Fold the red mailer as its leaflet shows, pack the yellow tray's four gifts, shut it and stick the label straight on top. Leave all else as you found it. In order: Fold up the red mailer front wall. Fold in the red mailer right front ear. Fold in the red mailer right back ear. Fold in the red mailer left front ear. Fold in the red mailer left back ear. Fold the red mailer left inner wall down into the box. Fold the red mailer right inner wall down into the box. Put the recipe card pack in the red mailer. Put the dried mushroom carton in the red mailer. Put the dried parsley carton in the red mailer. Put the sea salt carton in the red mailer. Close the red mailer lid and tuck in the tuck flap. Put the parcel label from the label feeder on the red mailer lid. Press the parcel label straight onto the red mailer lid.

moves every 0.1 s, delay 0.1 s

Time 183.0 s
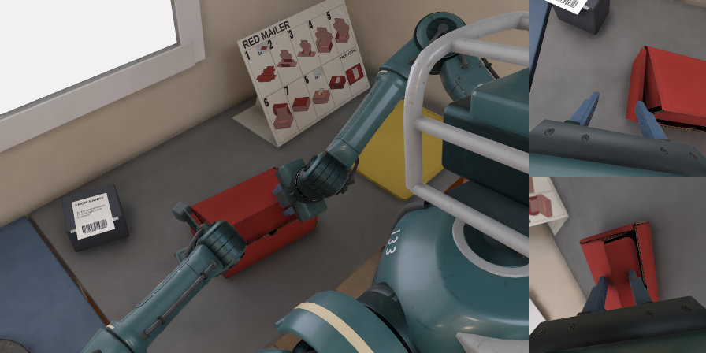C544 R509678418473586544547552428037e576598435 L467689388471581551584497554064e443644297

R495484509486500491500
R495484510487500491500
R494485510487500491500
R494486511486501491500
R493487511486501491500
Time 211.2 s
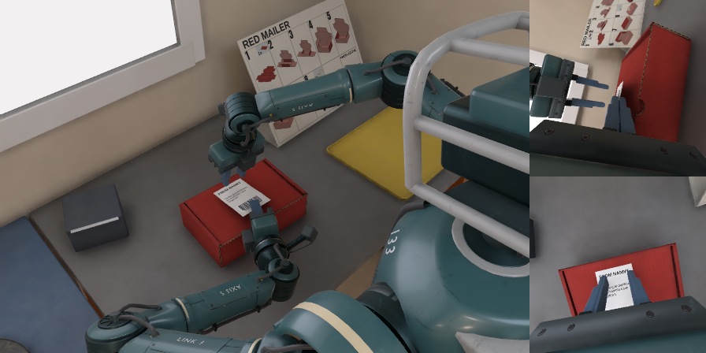C544 R481684437485597519578500562034e563617433 L493687420477513596509599489000e449656324

R501523501
R500515500e497504499
R500508499
L500500499500500500514
L501500499500500500509
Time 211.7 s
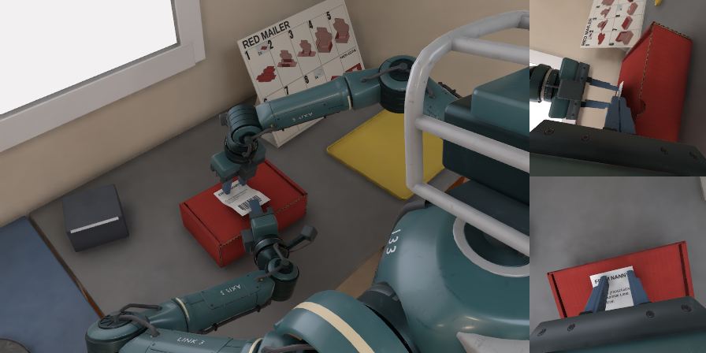C544 R481688437484597519579500562034e562619433 L493687420477513596509599489003e449656324

hold
hold
L500501500
L503500496
L507498490
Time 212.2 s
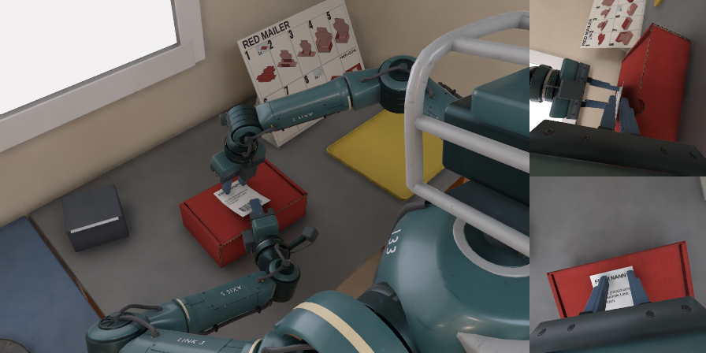C544 R481688437484597520579500562034e562619433 L495686419477513596509599489009e449656324

L509497487
L507497486500501500540
L493497482501507499540e488487473
L477498477502513499540e481475448
R501501498 L468497474502516499532e484471433
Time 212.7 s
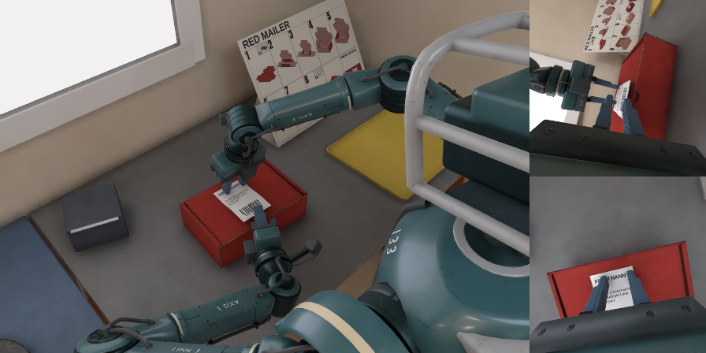C544 R481688437484597519579500562034e562619433 L493685410487512598508599489027e445652312

R503496496 L468496474502517498500e492474431
R507496491 L472492477501516498500
R511498486 L474489480501515498500
R510503487 L477486484501513499500
R505505494 L481485488500511500500e505485474
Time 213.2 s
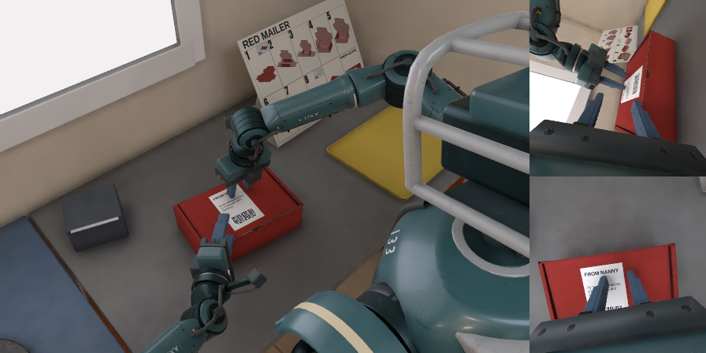C544 R485688432485597519579500562034e565616435 L478680398515509598509599489050e445641281

R501506499 L484484491501510499500e503484484
R500507500 L485483491501510499500
R500507500 L479479488500507499500
L473475487500504499500
R501502499 L481482491
